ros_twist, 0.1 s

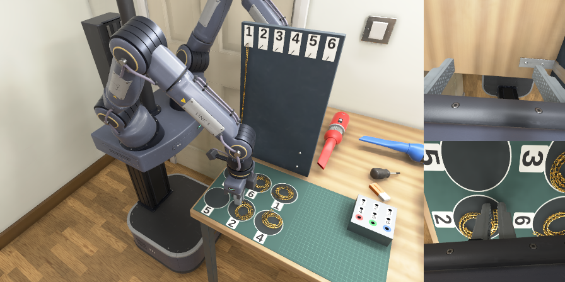R 492 -188 874, 0 0 -100, -10 99 0, 9. L 462 171 981, 0 0 -100, 0 -100 0, 110. Base. Camera 720 -632 1521, -44 63 -64, 84 54 -5

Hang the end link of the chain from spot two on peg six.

right_twist: {linear: {x: 0.000, y: 0.000, z: 0.000}, angular: {x: 0.00, y: 0.00, z: 0.00}}
right_gripper: {position: 0.000}
left_twist: {linear: {x: 0.000, y: 0.000, z: 0.000}, angular: {x: 0.00, y: 0.00, z: 0.00}}
left_gripper: {position: 0.110}
cmd_vel: {linear: {x: 0.000, y: 0.000}, angular: {z: 0.00}}
